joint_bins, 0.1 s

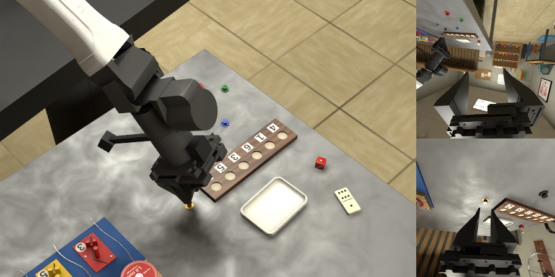R joints 15 32 100 18 90 1, 512 -179 35, 49 13 -86, -24 97 0, 24. L joints 18 -59 161 12 87 12, 295 206 169, 86 -33 -39, 26 94 -22, 75. Camera 956 -634 952, -42 47 -78, 76 65 -1

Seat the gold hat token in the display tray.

128 129 130 126 128 128 82 128 128 128 128 128 128 255
